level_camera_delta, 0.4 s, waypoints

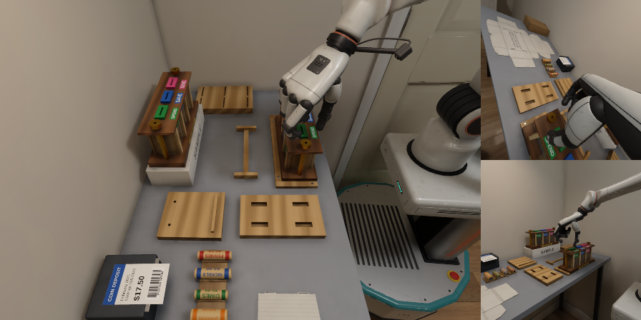R 149 440 496, -2 100 0, -81 -2 -59, 43, tips 22 16 177, 23 100 157, 9 62 105, -14 57 94, -30 56 85. Base. Camera 620, -2 73 68, 100 3 0

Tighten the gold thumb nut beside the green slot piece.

R500531499498494501482t501518480i500499499m499500500r500500499l500500500 B500500500
